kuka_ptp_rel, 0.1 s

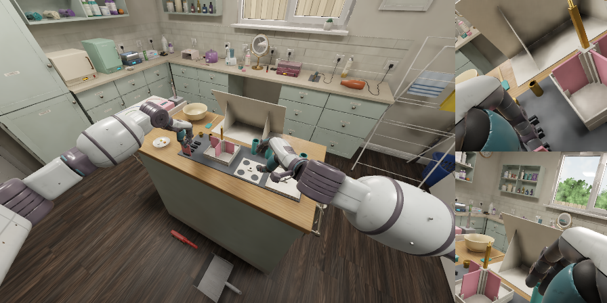R joints 42 59 -49 140 8 -61 84, 570 -124 203, 43 37 -83, 90 -7 43, 50, tips 22 23 153, 30 93 155, 6 94 154. L joints 65 44 -56 89 59 -61 10, 790 215 90, -1 1 -100, -89 46 1, 0, tips 22 -47 153, 30 -67 155, 6 -68 154. Torso joints 553. Base. Head 0 43. Camera 132 0 648, 73 0 -68, 0 -100 0

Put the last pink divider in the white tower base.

R: GRIP(50.8)
L: PTP_REL {A1 0.28, A2 0.07, A3 0.12, A4 0.21, A5 0.16, A6 -0.40, A7 0.07}
